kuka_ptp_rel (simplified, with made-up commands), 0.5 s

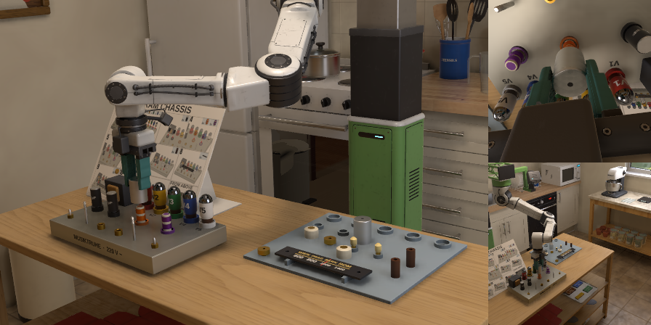R joints -35 66 87 89 -65 -92 -52, 802 -118 146, 0 0 -100, -2 -100 0, 38. Torso joints 519. Base. Camera 1753 1078 608, -71 -65 -27, -66 75 -5

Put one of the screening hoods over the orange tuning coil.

PTP_REL {A1 -0.08, A2 -2.74, A3 1.67, A4 -2.32, A5 2.71, A6 2.63, A7 1.49}
GRIP(28.0)
